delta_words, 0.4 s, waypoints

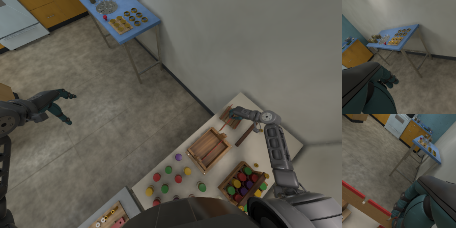R 424 751 248, -1 100 5, -71 -4 70, 0, tips 15 40 124, 23 53 125, 6 54 125, -10 42 57. L -410 432 178, 0 100 0, 18 0 -98, 96, tips 15 12 123, 21 -106 124, 4 -106 125, -13 -107 122. Base. Camera 1722, 0 94 34, 100 0 0

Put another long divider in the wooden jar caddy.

R left 68 up 2 near 72 tipaway 1 cw 2 tipleft 1t501511496i499495498m500496497r500500500 L right 0 B500500500
